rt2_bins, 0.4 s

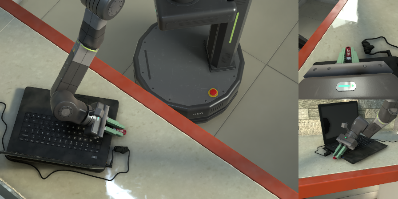R 368 531 20, -71 24 -66, 32 95 0, 16. Camera 322 1087 1543, -4 -39 -92, -99 14 -2

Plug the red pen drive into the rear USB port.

0 132 126 127 132 135 130 255
